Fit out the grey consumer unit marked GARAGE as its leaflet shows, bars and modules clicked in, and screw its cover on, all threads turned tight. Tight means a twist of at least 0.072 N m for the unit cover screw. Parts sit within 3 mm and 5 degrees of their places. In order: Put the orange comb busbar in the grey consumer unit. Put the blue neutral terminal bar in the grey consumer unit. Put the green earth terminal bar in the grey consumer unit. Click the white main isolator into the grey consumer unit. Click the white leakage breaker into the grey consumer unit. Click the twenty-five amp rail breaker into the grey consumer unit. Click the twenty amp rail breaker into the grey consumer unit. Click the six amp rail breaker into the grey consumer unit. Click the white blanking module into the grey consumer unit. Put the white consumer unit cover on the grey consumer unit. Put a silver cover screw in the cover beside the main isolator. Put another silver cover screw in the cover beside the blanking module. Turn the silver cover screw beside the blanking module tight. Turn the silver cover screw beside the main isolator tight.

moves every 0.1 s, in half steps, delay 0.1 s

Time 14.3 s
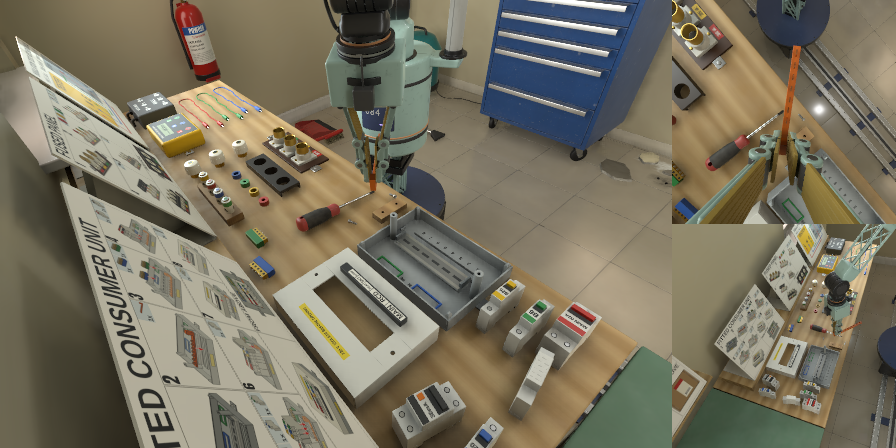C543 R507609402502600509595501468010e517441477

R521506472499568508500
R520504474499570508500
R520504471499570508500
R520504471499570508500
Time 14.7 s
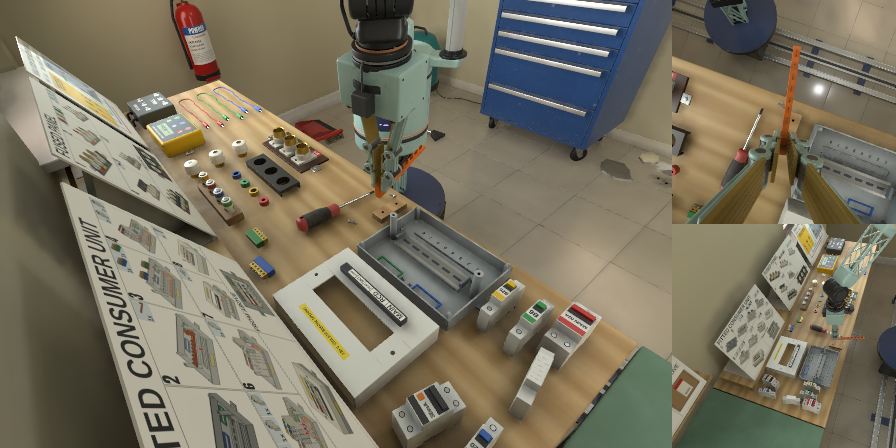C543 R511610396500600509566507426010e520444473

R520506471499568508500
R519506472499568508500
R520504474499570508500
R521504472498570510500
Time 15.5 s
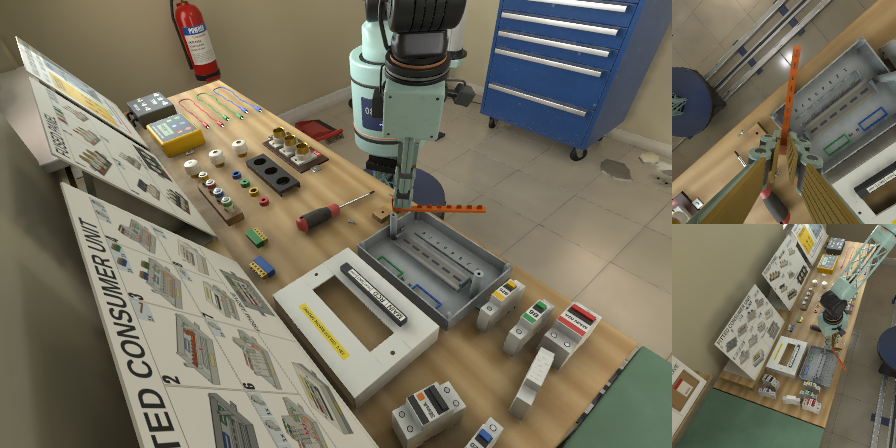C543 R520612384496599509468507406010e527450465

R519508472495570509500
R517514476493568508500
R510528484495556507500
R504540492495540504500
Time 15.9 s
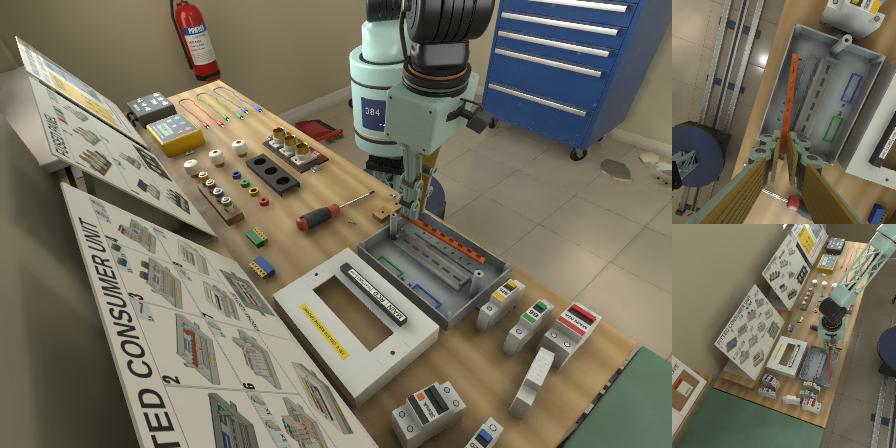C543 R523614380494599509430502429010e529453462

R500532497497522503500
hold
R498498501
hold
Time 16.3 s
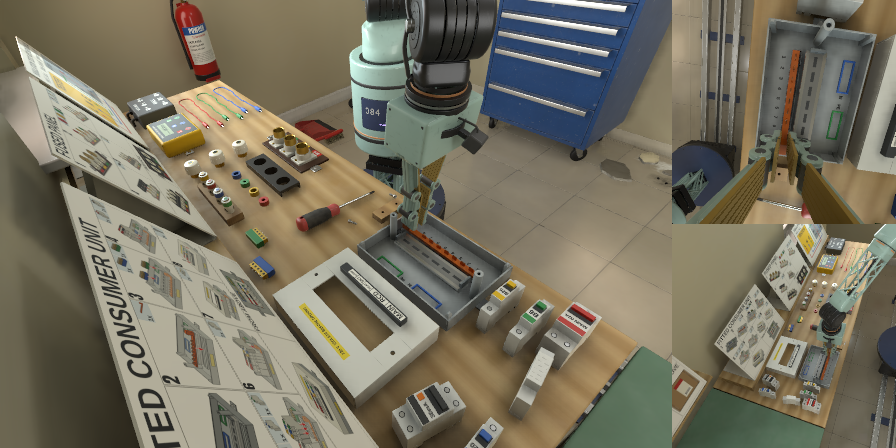C543 R523619379493599508421500439011e530456460

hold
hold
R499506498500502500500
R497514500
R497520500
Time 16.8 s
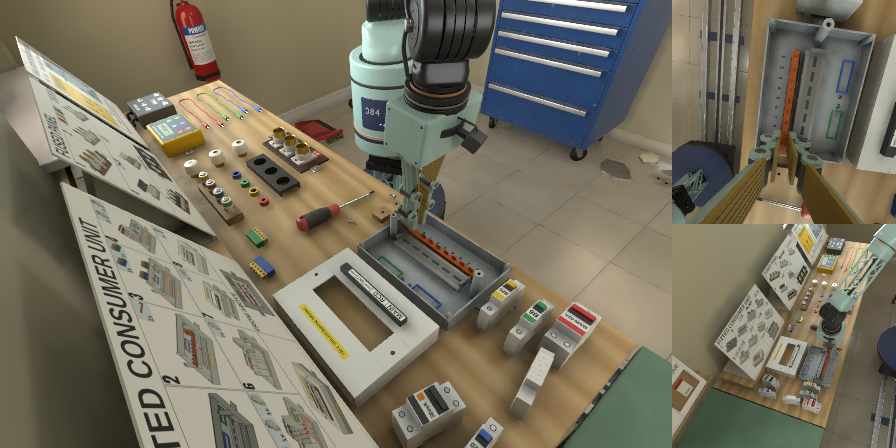C543 R523620379494599508420500440011e529457459

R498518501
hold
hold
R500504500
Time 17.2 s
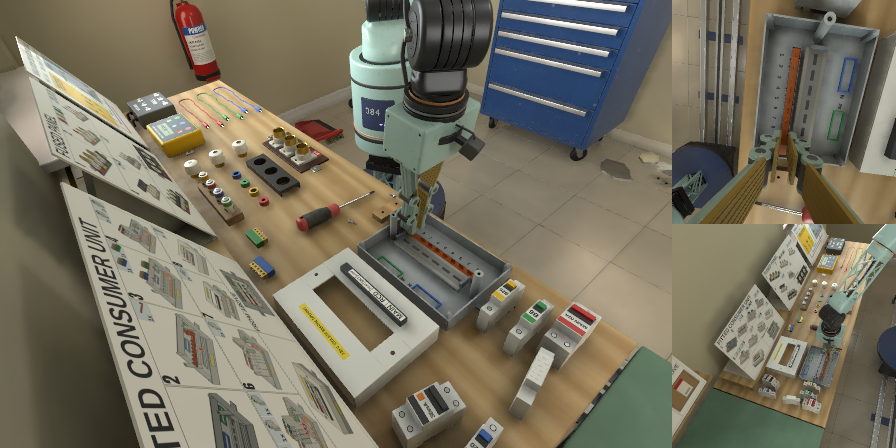C543 R523622379493599508420500440010e530458458

R500502500502500499510
R500500500
hold
hold
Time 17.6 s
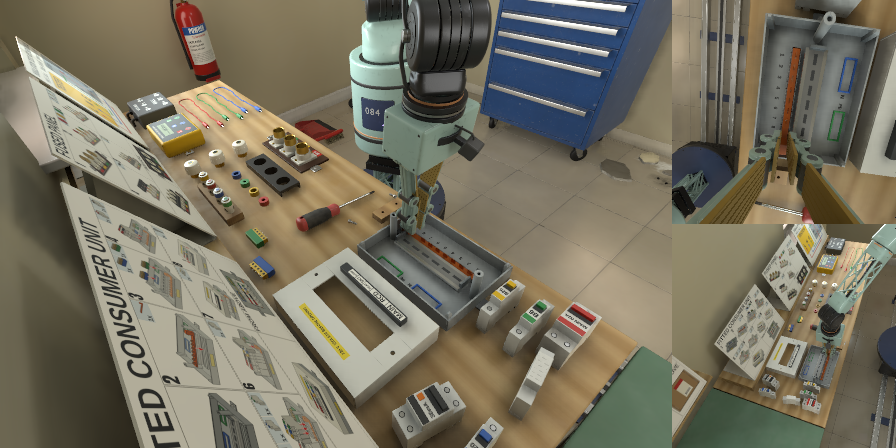C543 R523622379494599509420501440011e529458458

hold
hold
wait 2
R505456491
R506414485500496503506
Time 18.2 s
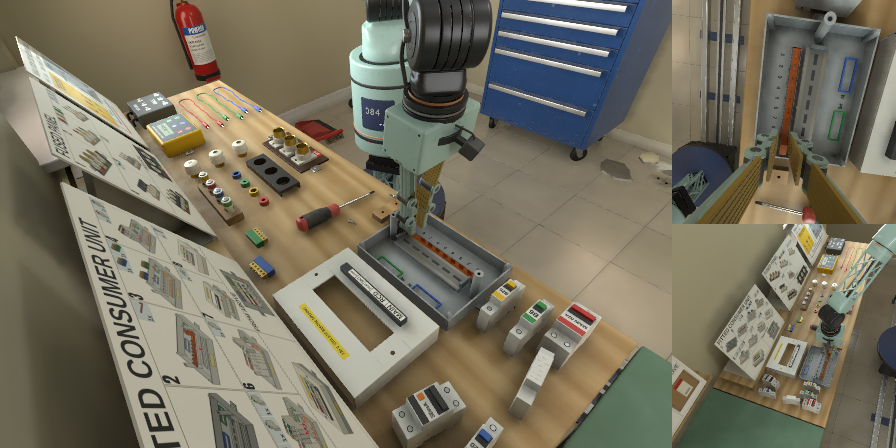C543 R523622379494599509420501440020e529458458

R483398485499478506500
R449424485500458510512
R415458484503444513500
R398484485501440514506
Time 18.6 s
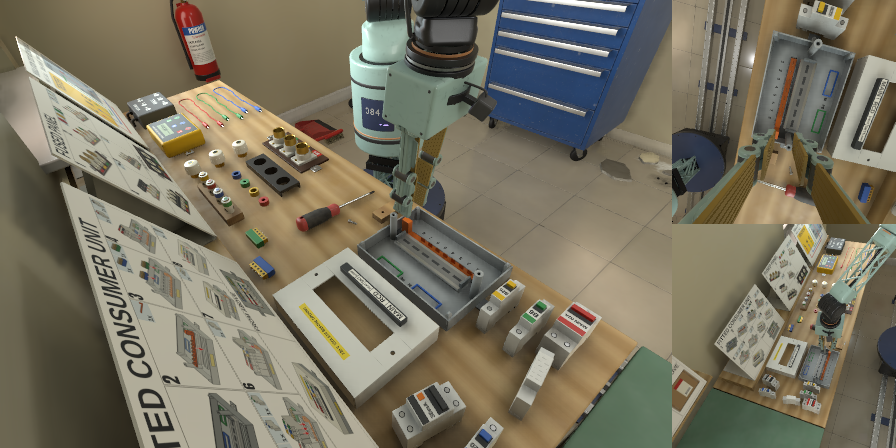C543 R517603375488599507435497424033e528450466

R388500482501438514500
R388500485501438517506
R388500482501438517500
R388500485500438516506
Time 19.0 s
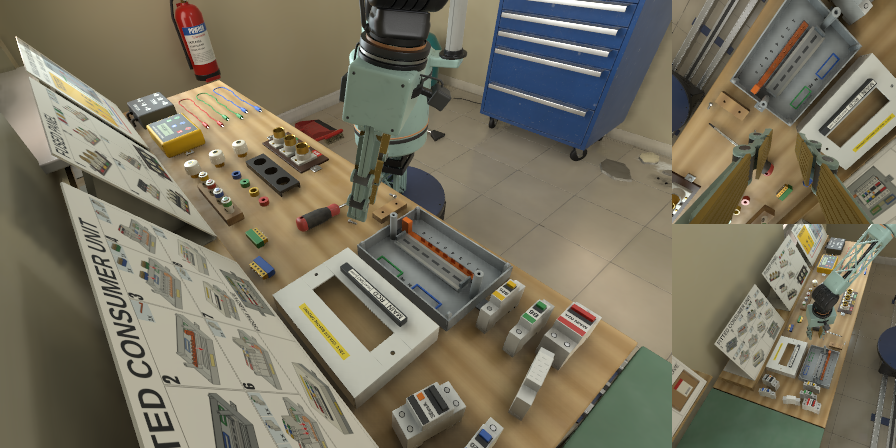C543 R497602372478598501469494405045e522450466

R387500484498438517500
R388502482498438517506
R392512484499436518500
R395526484499434518506
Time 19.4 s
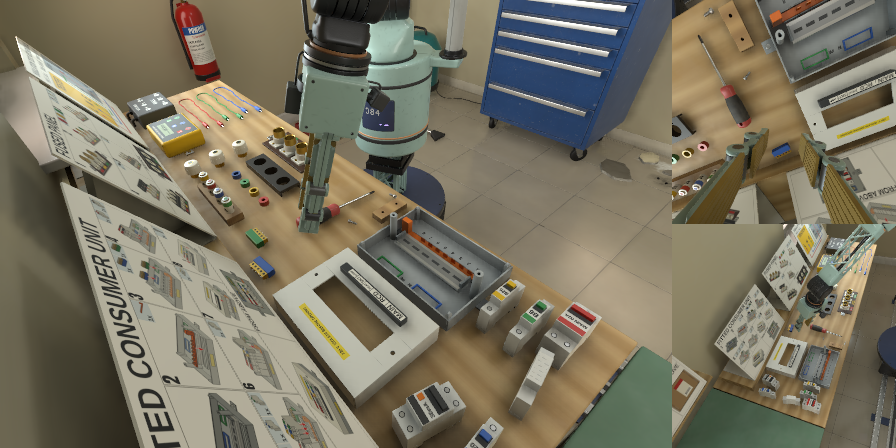C543 R473603369471595490515494401058e513449469

R410554488498434517500
R427578489498438517500
R452584495497454513500
R475574497498472510500
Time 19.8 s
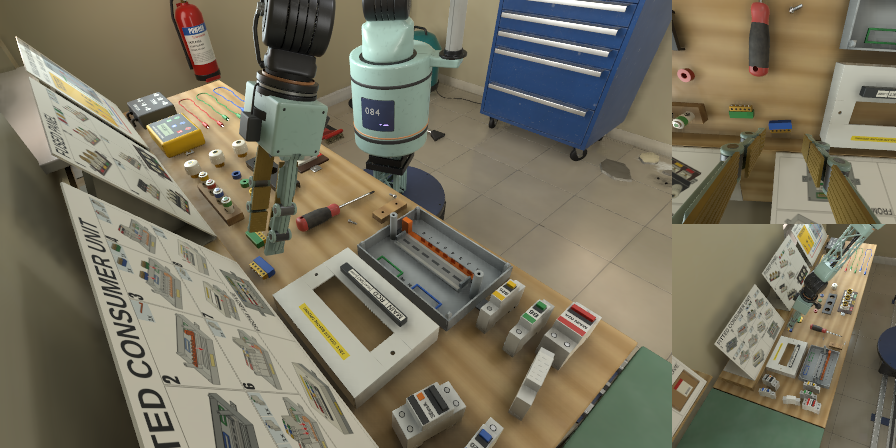C543 R453615365469592474562499422064e499454466

R489542499497486505500
R498516501500496503503
hold
R502500499500500500500
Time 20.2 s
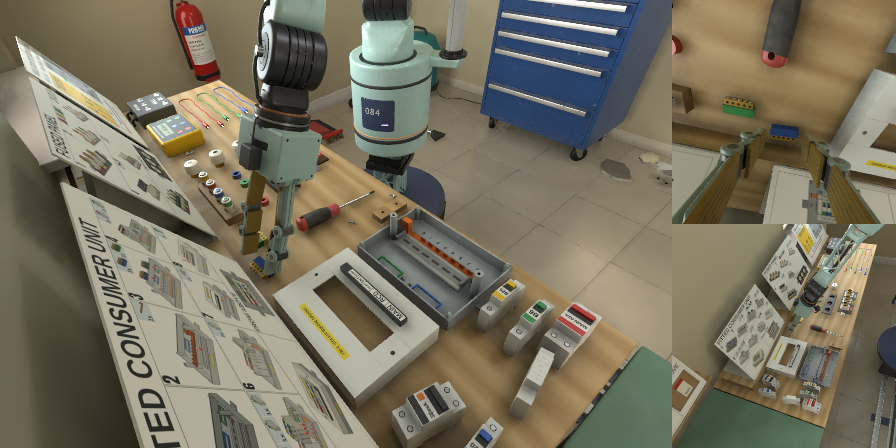C543 R451623365469591471569500428064e498457464

hold
hold
R500518500
R501532502500500500484
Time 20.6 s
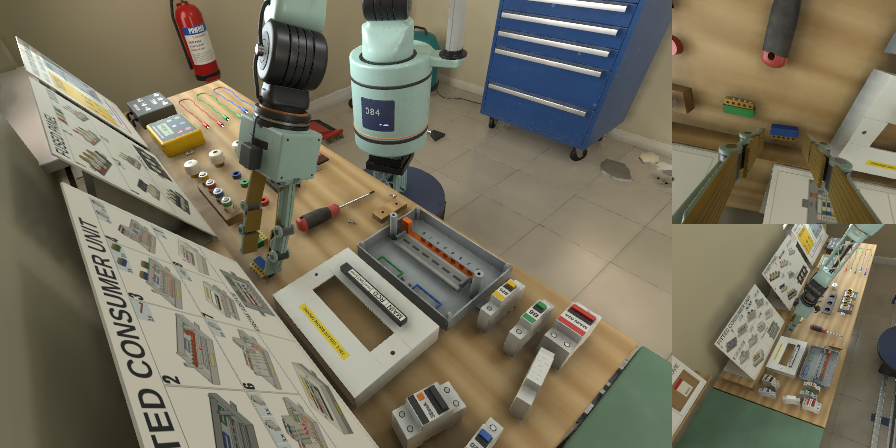C543 R451623365469591470569500428067e498457463

R500528500
hold
R500500500
R500500500500500500485
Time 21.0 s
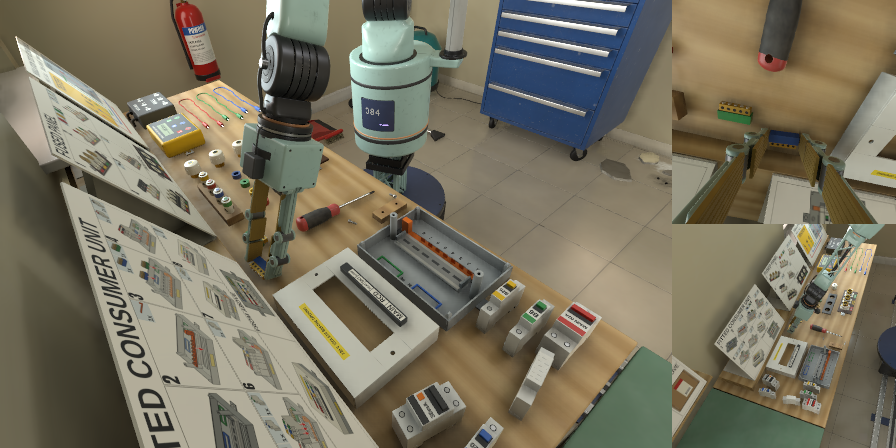C543 R451627365469591471569500427051e497459462

hold
hold
hold
hold
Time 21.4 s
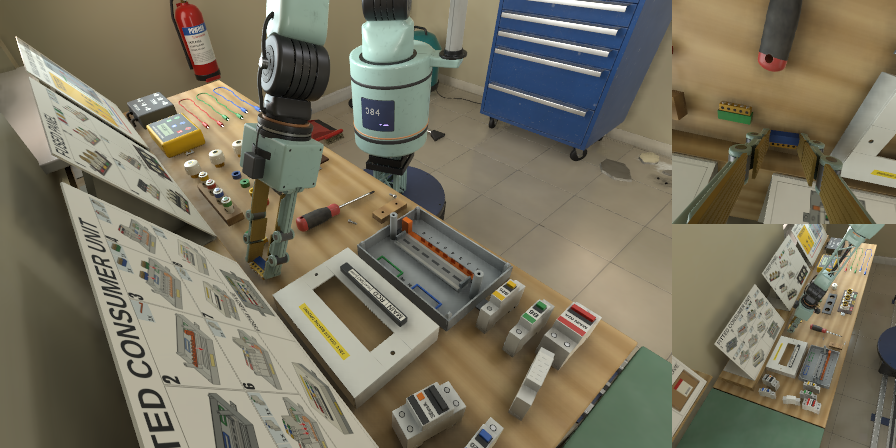C543 R451627365469591471569500427048e497459462

hold
R512492498500530500500
R523484497500560500500
R533486494503580503500
R535496492503590503500
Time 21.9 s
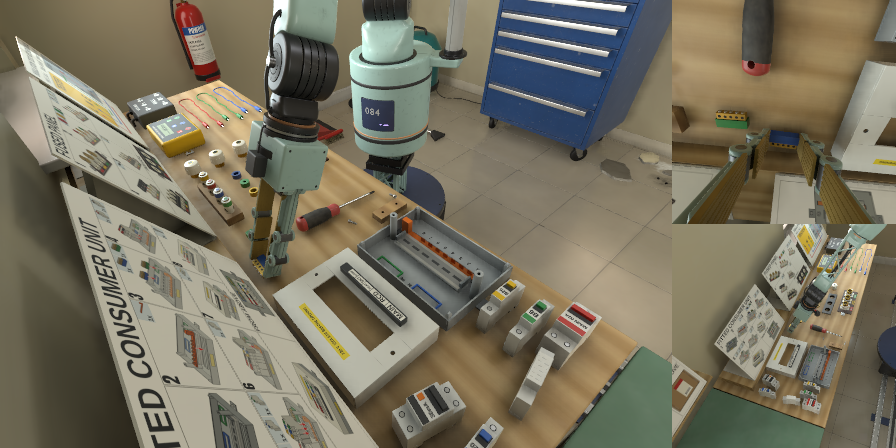C543 R454625365463591480546499411048e504462457

R538502493503596503500
R539502494501598502500
R539504494501596502500
R537504495501594502500
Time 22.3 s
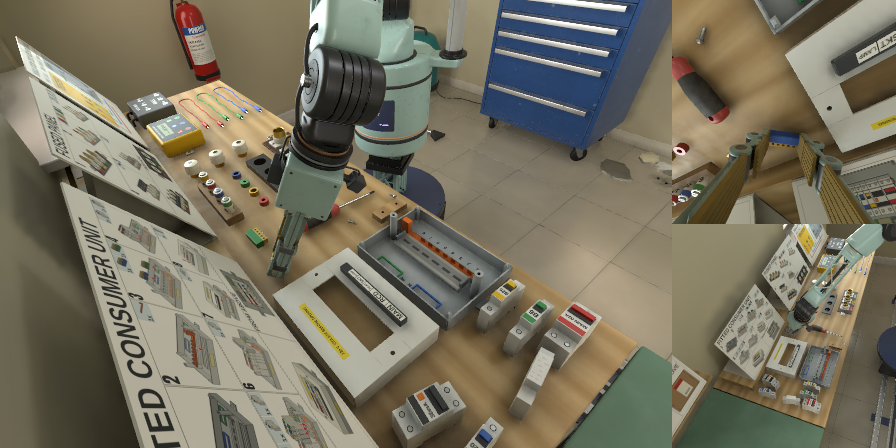C543 R460625364458591505486500401048e510472448

R535512495501584502500
R529516497500568500500
R517514499502540499500
hold
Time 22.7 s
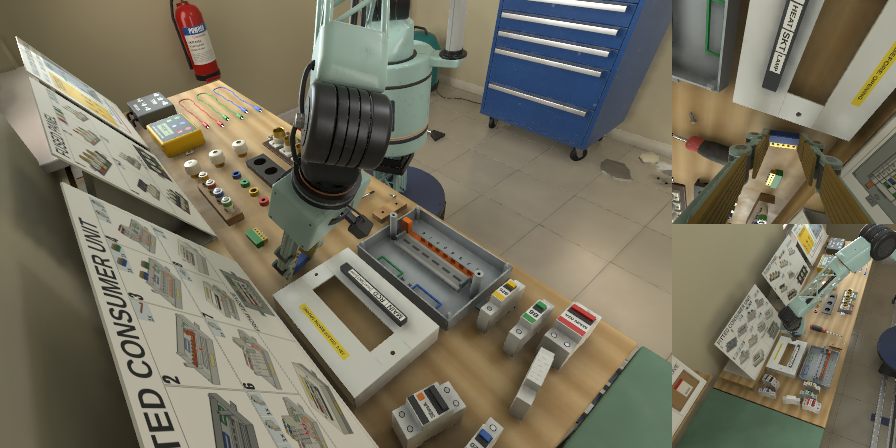C543 R468627363469590530429500429048e509491437

hold
hold
R500502500500500500511
hold
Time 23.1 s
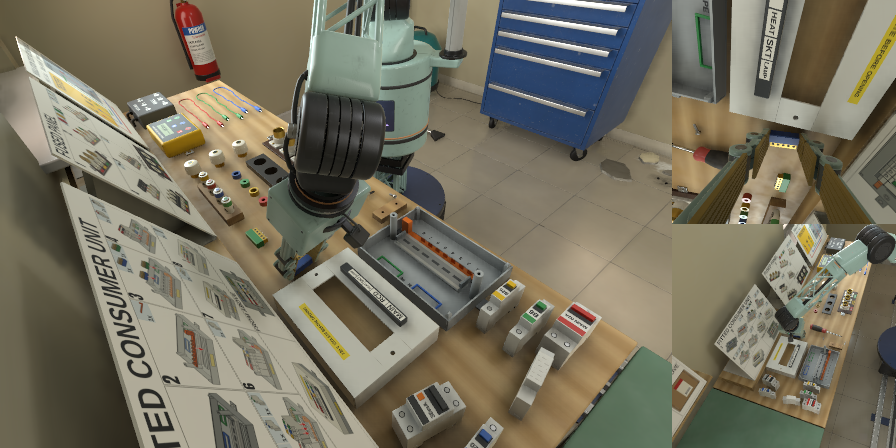C543 R468627363471590531428500431048e509490437

hold
hold
hold
hold
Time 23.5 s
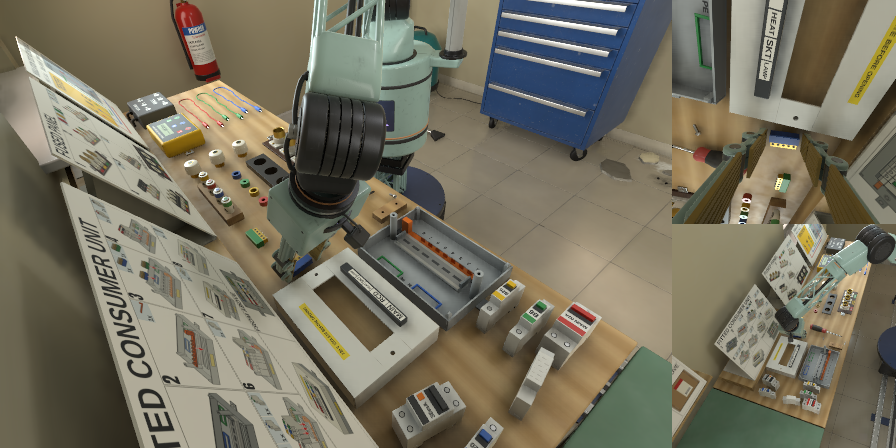C543 R468627362471590531428500431060e509491436

R498502501490500490500
R497502503472500471500
R495502504458500457500
R495500507455500454500
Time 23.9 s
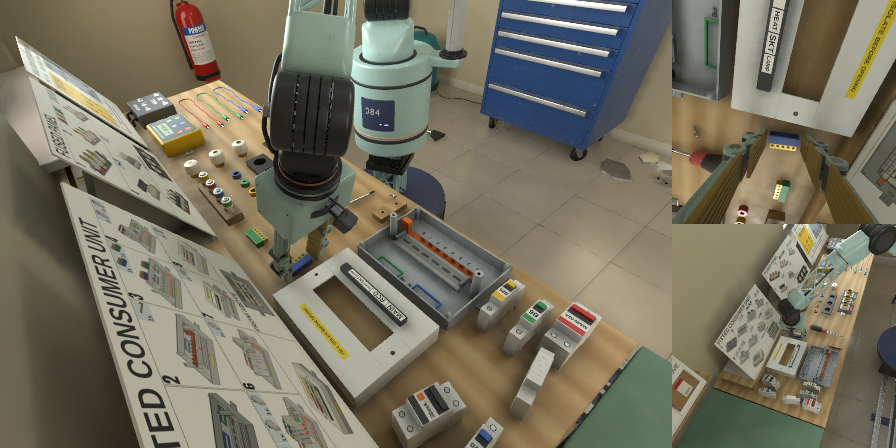C543 R468628363482597519428500431060e505484441

R495498507456502456500
R494496505460502460500
R491494505464502465500
R492494506468502467500
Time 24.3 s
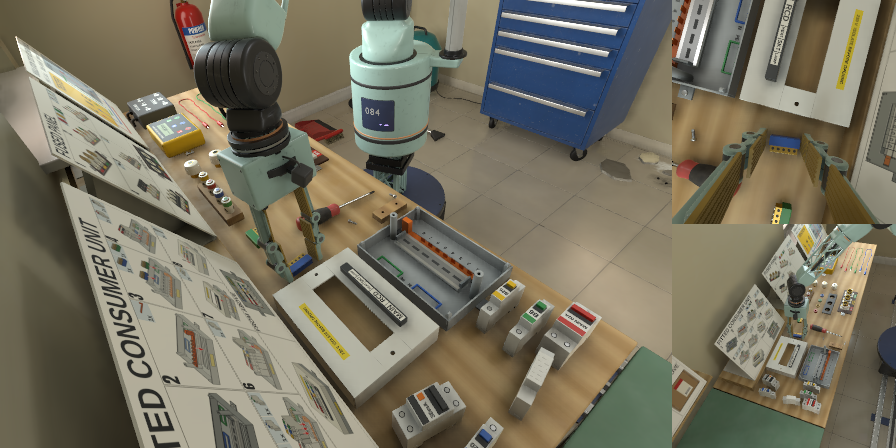C543 R467628364510599490428500431060e490468456

R492496506469500468500
R494496505469500468500
R494498505471500470500
R491498508471500470500
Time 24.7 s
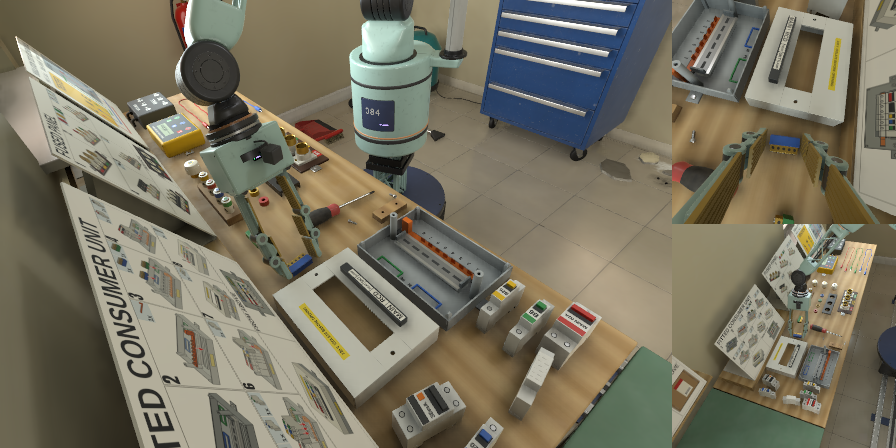C543 R466627366532589467428500431060e475465465

R489500509469500468500
R489500509466500464500
R492502506459500459500
R491502502459502461500
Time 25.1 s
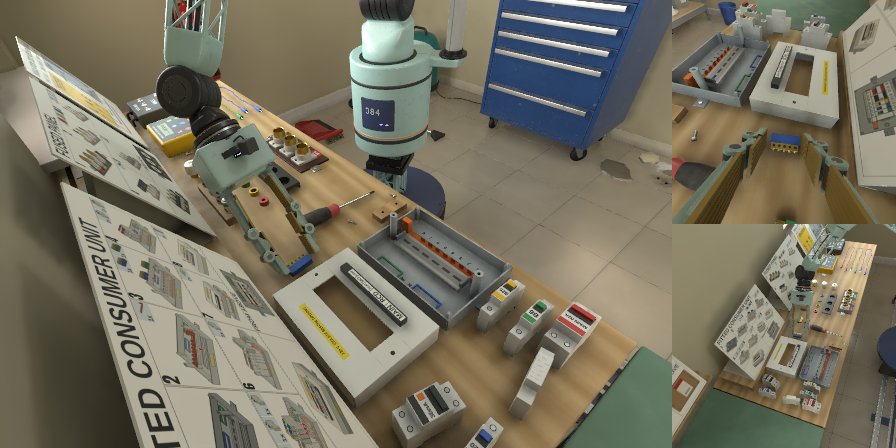C543 R464627367550569448428501431060e459472468

R493500501473502476500
hold
R500498500
hold
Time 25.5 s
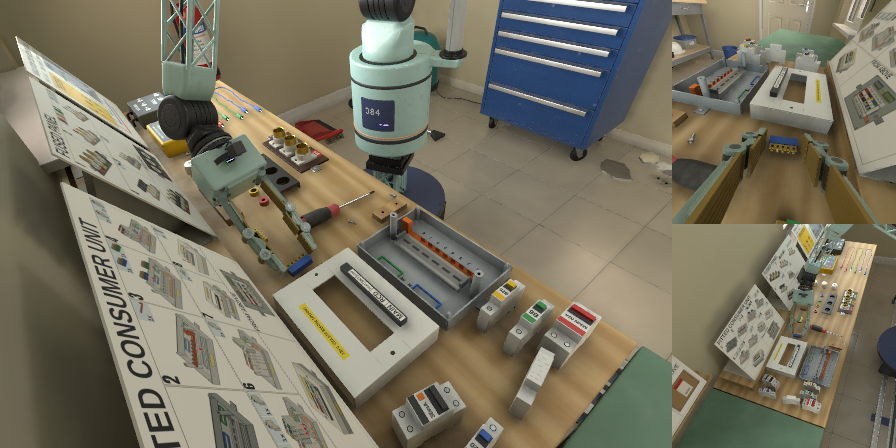C543 R464627367556557440427500431060e452478468

hold
R500504500
R498506501500498497476
hold
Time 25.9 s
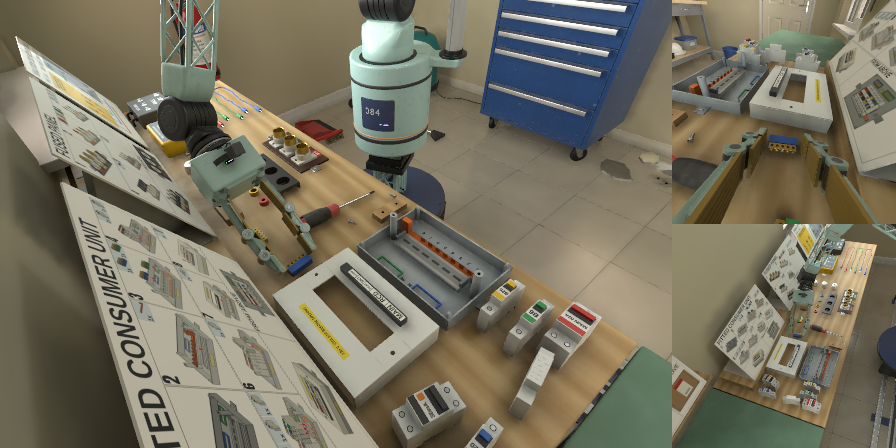C543 R463628367557557441428501431060e451479467

hold
hold
hold
hold
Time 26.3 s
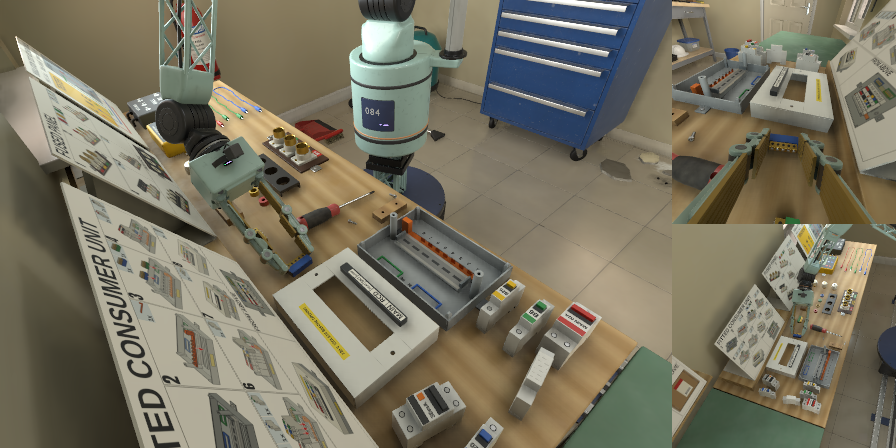C543 R463628368558556441428501431048e450480467

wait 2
R512458496501490514500
R527416491502480532500
R548404487507468551500
R562426478509460562500
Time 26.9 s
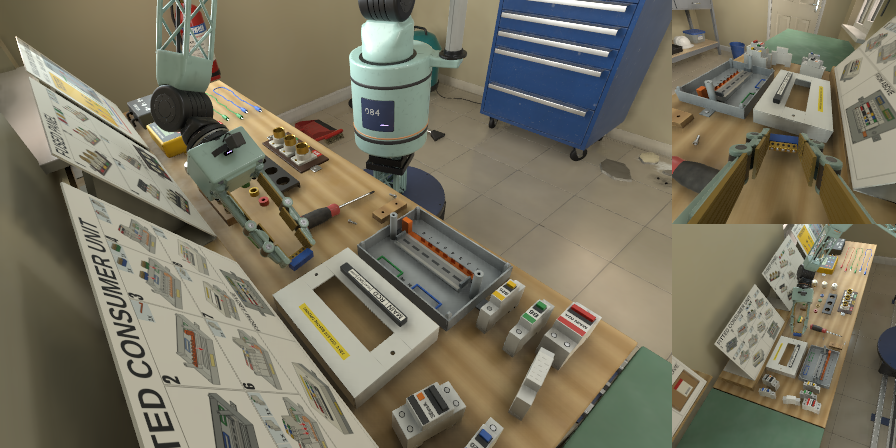C543 R467617367555564446435492424048e463465471

R574454471507458563500
R579478470505460563500
R582494468504464559500
R579496470503468552500
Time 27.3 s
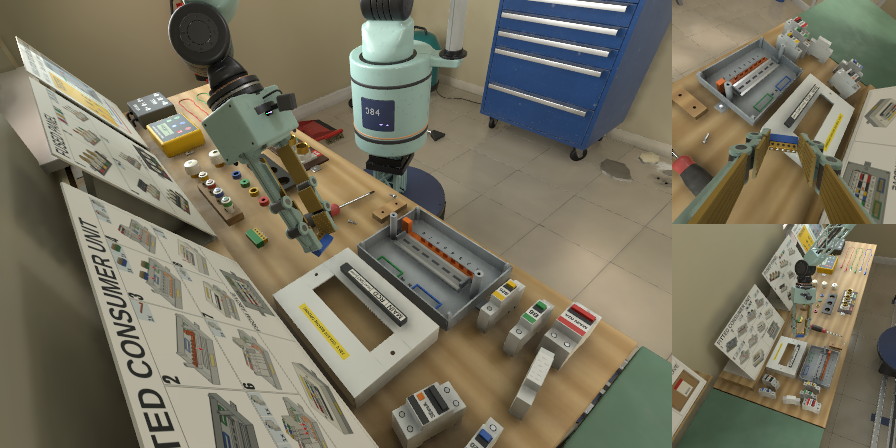C543 R480609362538585462465475410048e483455471

R571496474502470547500
R567498474502470544500
R564500474503472542500
R561500477503474542500
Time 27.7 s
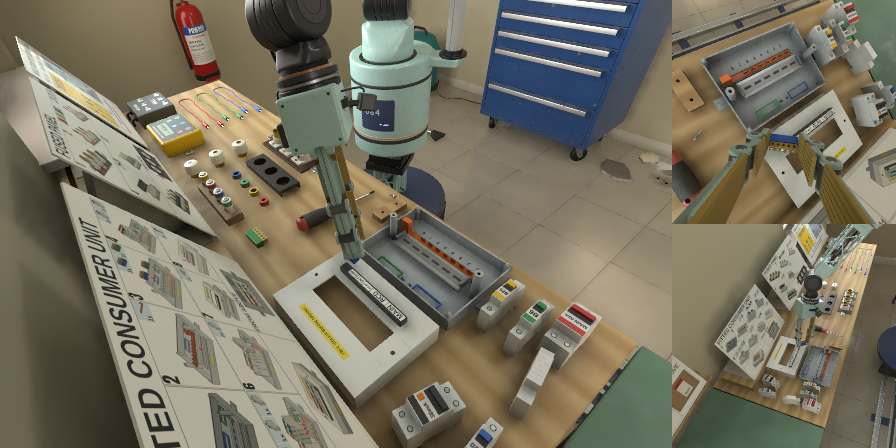C543 R497609356512595471501471404048e509451467

R561500479501476540500
R561500477501476540500
R559500478503474539500
R559502478503474542500
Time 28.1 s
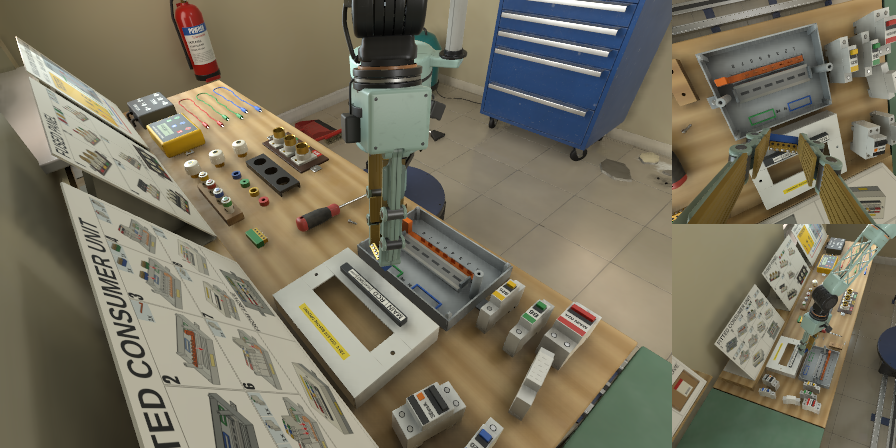C543 R508609352492596473523475406048e522451464

R561504477501474543500
R559514478501472543500
R550534483502472544500
R540554486501474543500
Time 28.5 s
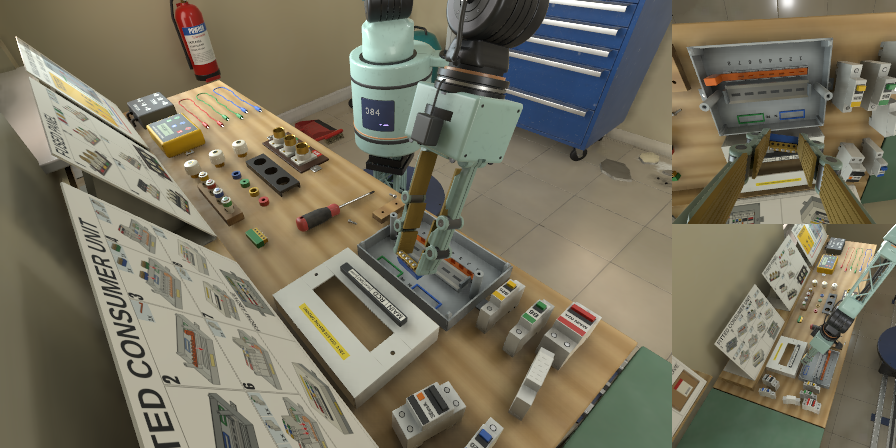C543 R521610347470591471547488413048e539456460

R525564490500482528500
R512560496498490514500
R501538502
hold
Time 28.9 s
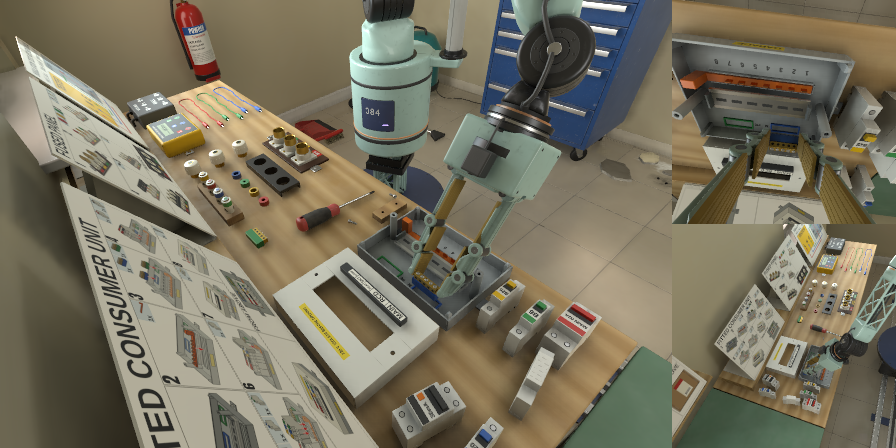C543 R527623344455583467560500420048e552467452

hold
hold
hold
R500502500
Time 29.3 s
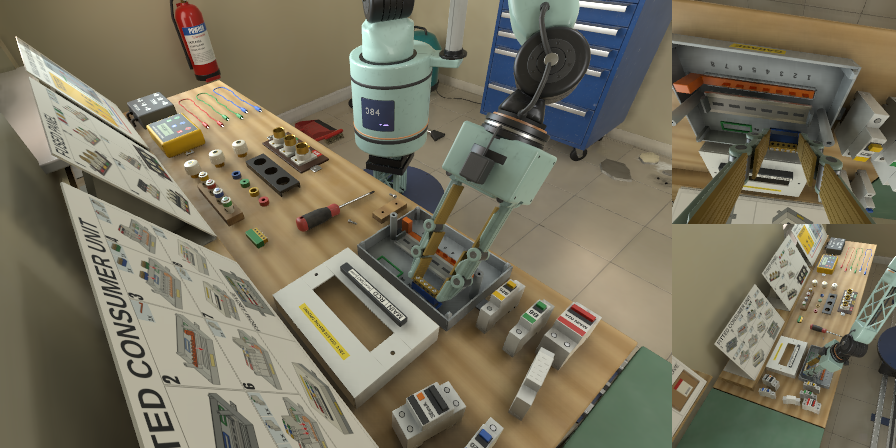C543 R527623345456583467560500420048e551466452

R500506500
R500510500
R500512500
R500512500
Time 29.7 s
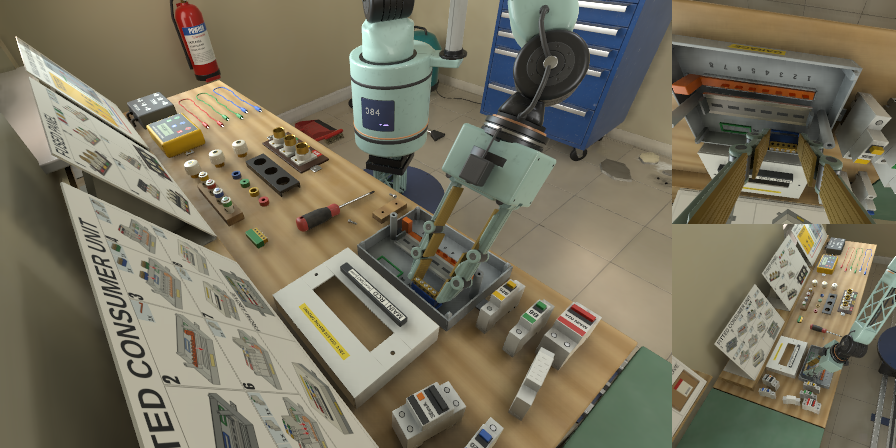C543 R527625345456583467560500420048e551467452

R500510500
R500514500
R500520500
R500524500502500499500
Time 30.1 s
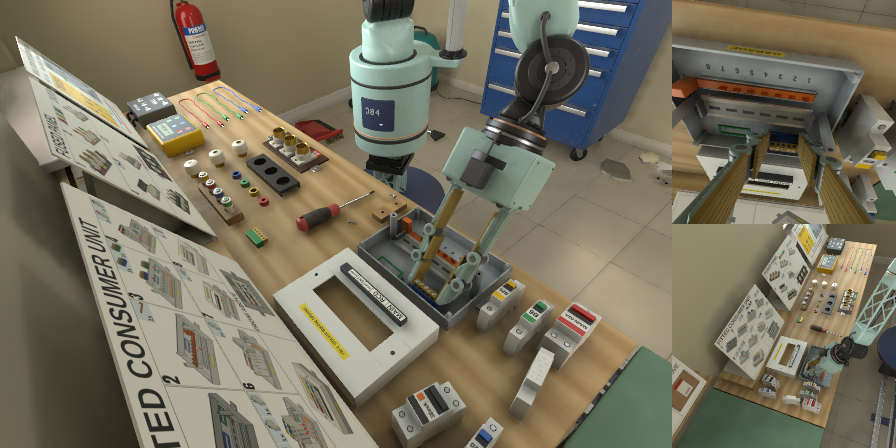C543 R527626345455583466560500420048e552468451

hold
hold
R499512498
R500504500503500497510
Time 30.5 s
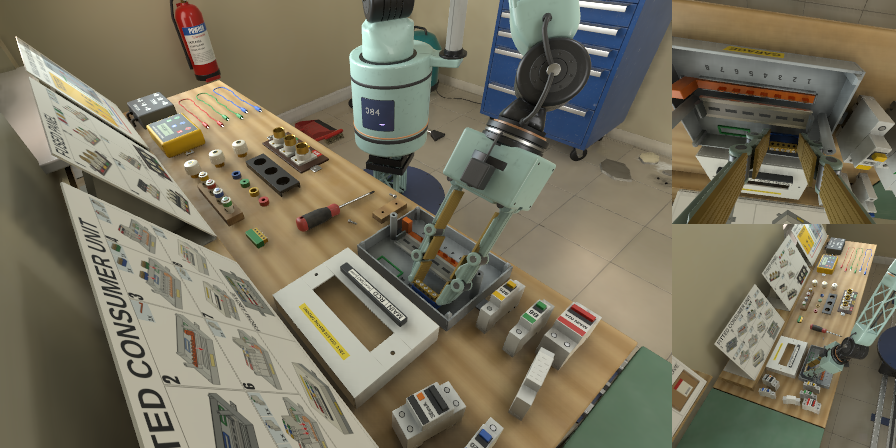C543 R527626345455582466560500420048e552468451

R498502501503500497507
R498502501502500499500
hold
R502500499
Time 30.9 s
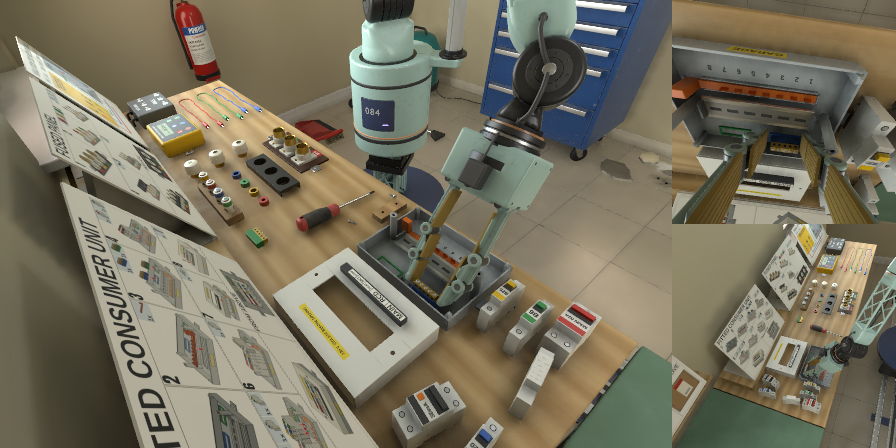C543 R527626345456583466561500420056e551468451

hold
hold
hold
hold
R495456507505488509500
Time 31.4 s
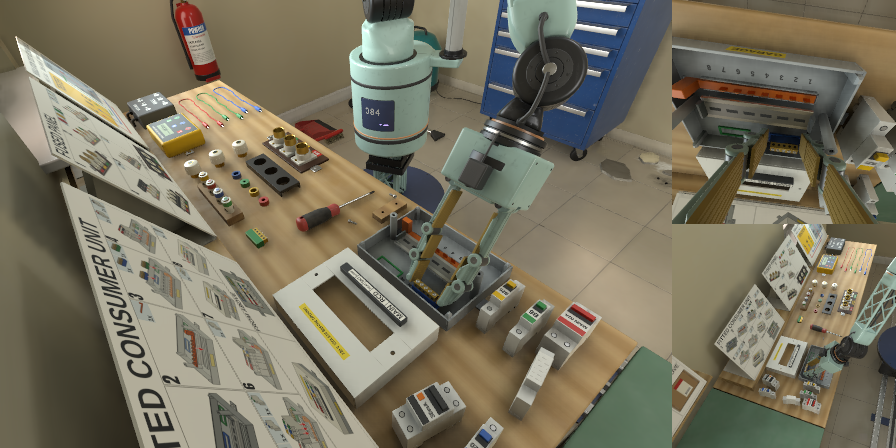C543 R527626345456583466560500420056e551468451

R487414513511472520503
R464406526522452534503
R440440533532436546500
R417472541541430554500
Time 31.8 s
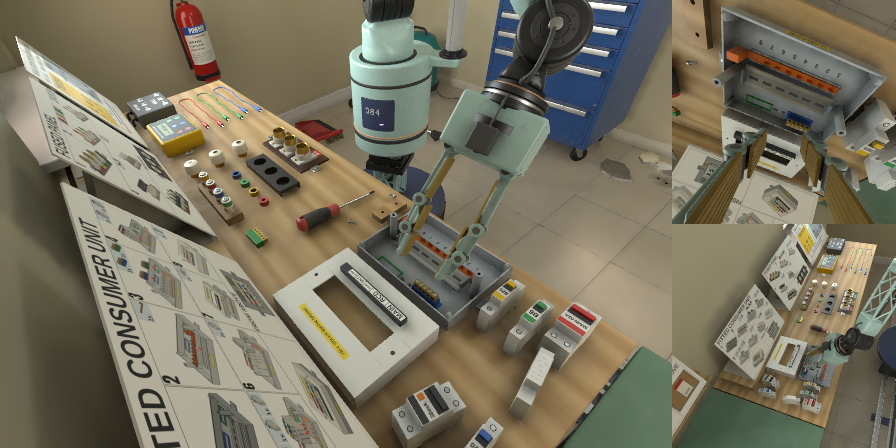C543 R519610350450578462580526446059e550457460

R408488548546430558500
R401500549551434557500
R402500551552436558500
R399500550554436557503
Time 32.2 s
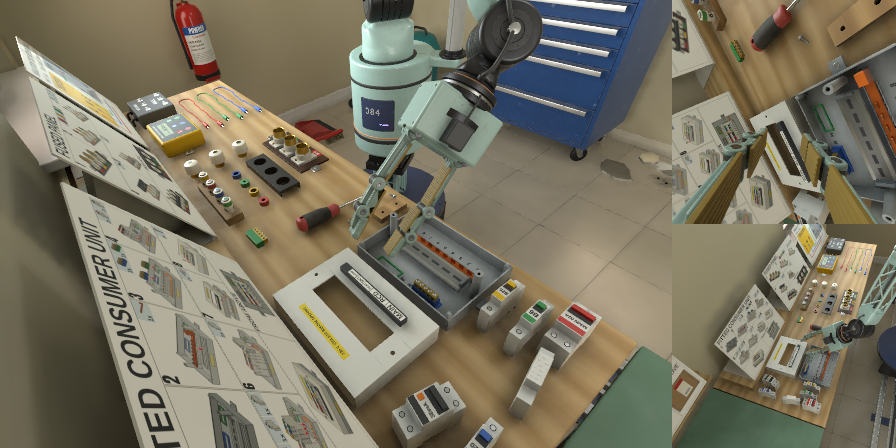C543 R502608359441570459577563498059e545454462

R399502550555438556500
R399502553555440556500
R401502552557440554500
R401500552557442552500
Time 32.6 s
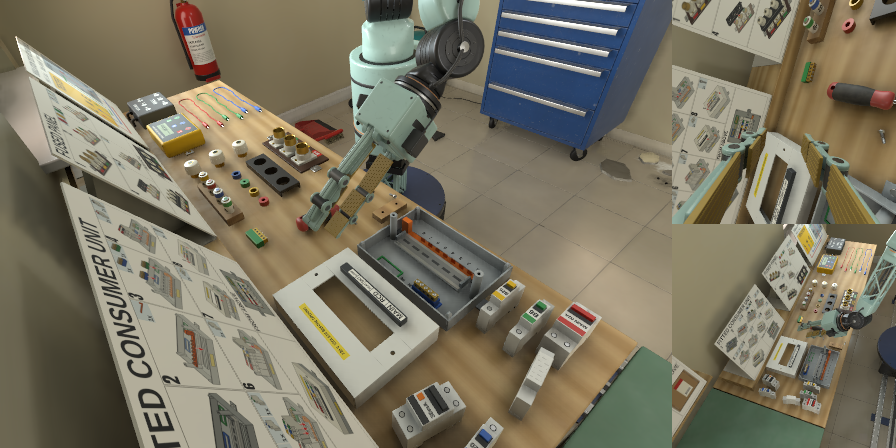C543 R481608369435562456534576556062e536452463

R401500552556444550503
R401502552556444550500
R402508551556446550500
R413530545557444549500
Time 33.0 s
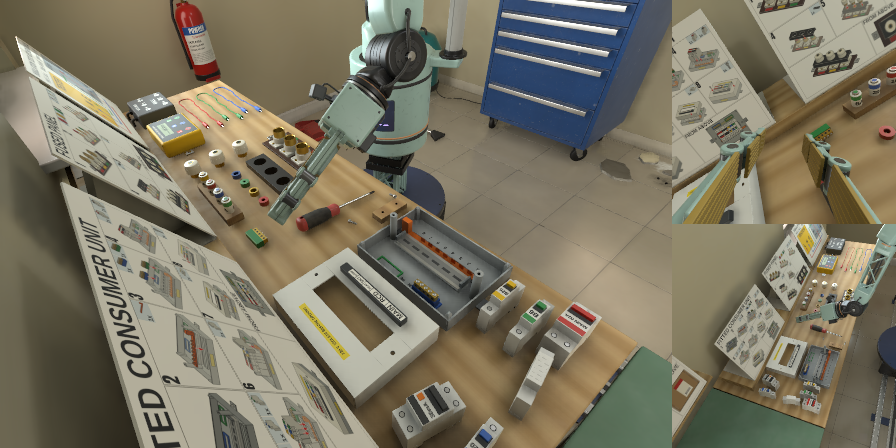C543 R460608380434557451477547585065e522451465

R428554538556444547500
R450570525543458535500
R476568514526476520500
R491544505512490508500
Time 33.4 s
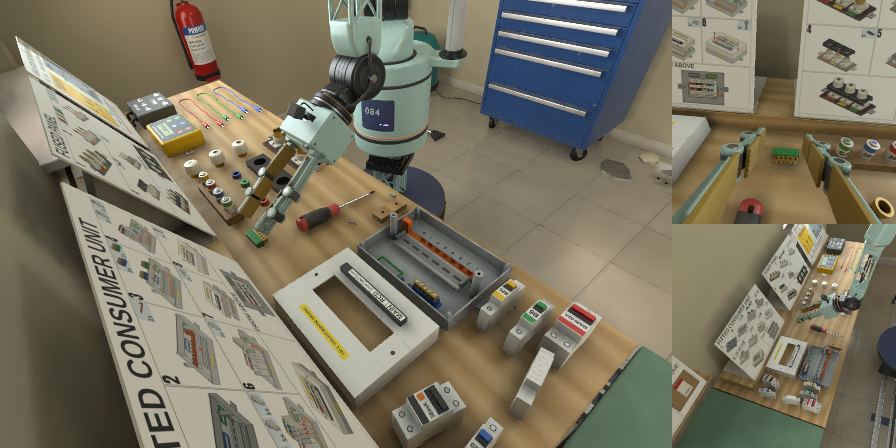C543 R446620387436556447439504579065e507457461

hold
R501498502
hold
R500502500
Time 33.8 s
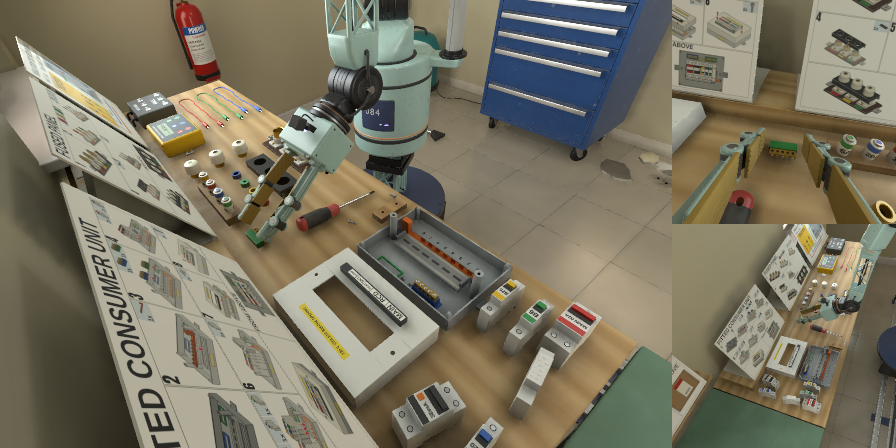C543 R446624388436556447436500577065e505461458

R500514500
R500528500501502502486
R500524500
hold
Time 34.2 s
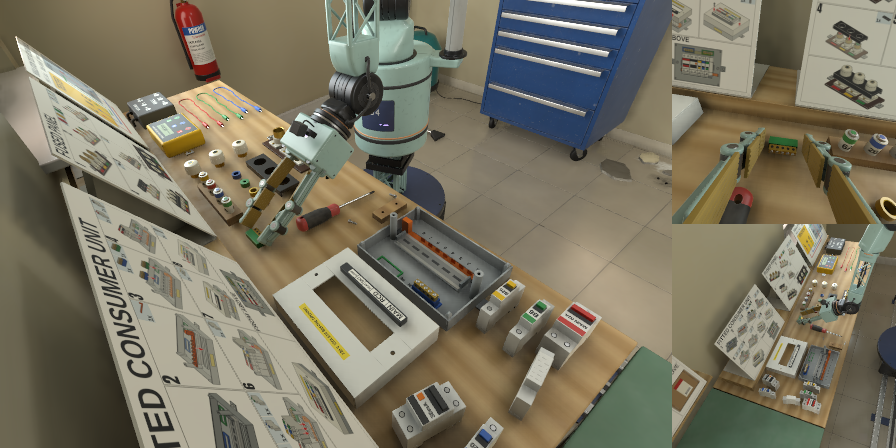C543 R446628388435556448437500578065e505465455

hold
hold
hold
R500500500500500500485
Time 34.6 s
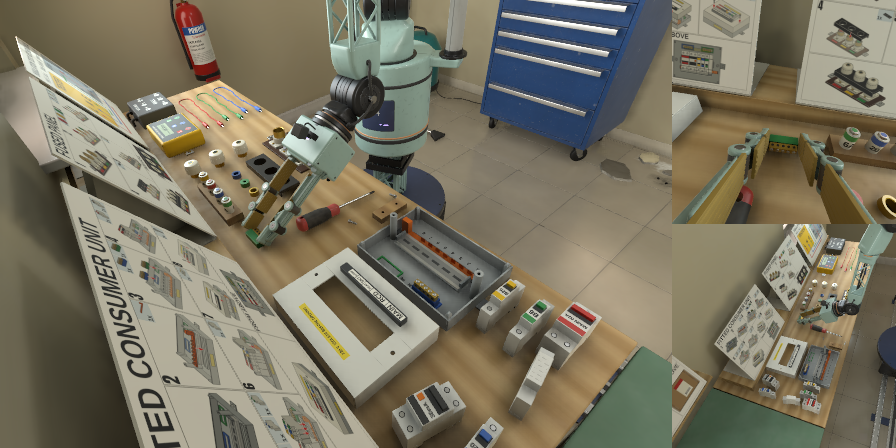C543 R446628388435556448437500578051e505465455

hold
hold
hold
hold
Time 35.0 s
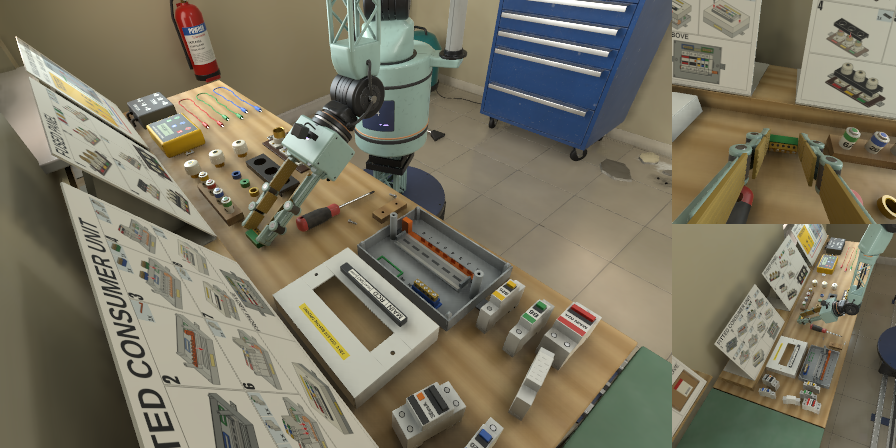C543 R446628388435556448437500578048e505465455

hold
R510458497486514488500
R522418492470530475500
R537406488457546463500
R548430480446558456500
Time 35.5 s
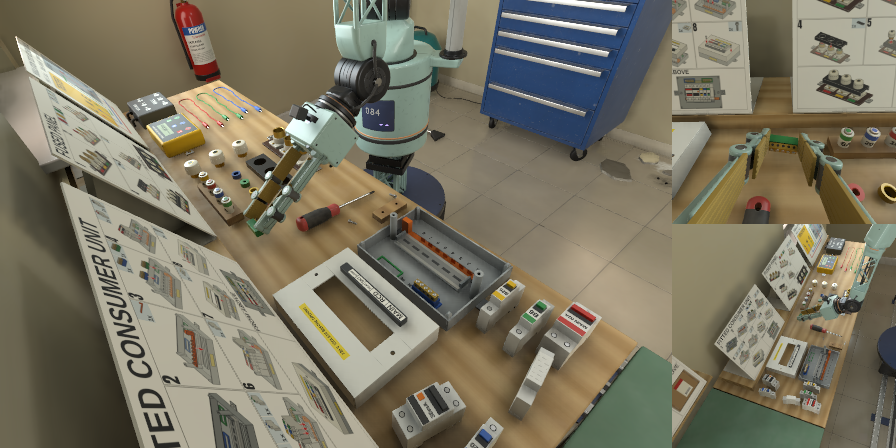C543 R449617387435556449450519585048e509458460

R564456474441562452500
R577474471441562450500
R583492469443562448500
R589498467443562448500
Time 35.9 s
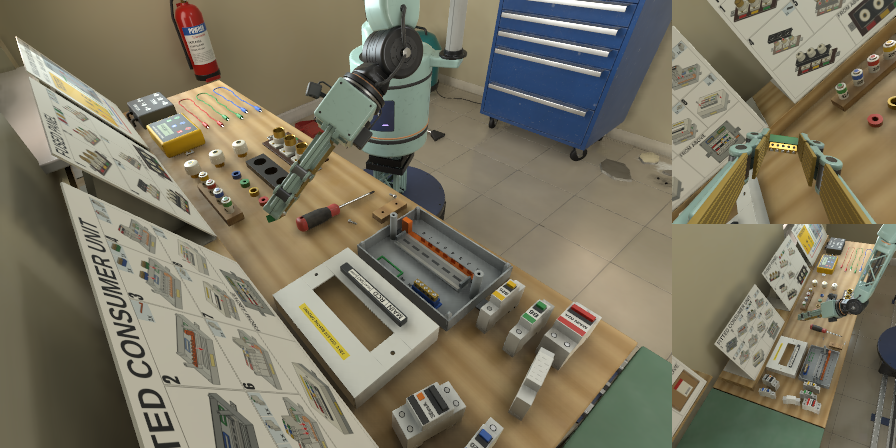C543 R463608381434560455505564577048e521450466

R588500465443560448500
R586500467445562447500
R585500468446562446500
R583500466447562447500
